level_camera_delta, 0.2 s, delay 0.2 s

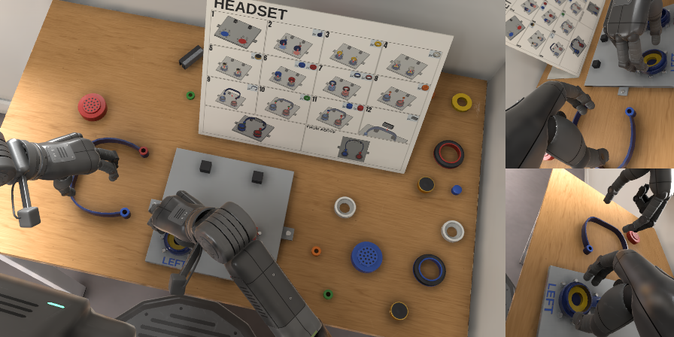R -126 1031 265, 0 100 0, -83 0 56, 48, tips 15 15 124, 24 78 125, 6 78 125, -10 41 66, -21 40 59. L -280 981 349, 0 100 0, -88 0 -47, 61, tips 15 -9 125, 24 -85 126, 6 -84 126, -10 -40 66, -21 -39 60. Base. Camera 1083, 1 93 36, 100 -1 0

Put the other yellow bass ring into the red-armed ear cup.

R566470518506516499501t500500500i500500500m500501500r500500500l500499501 L500500500500500500501t500500500i500500500m500500500r500500500l500500500
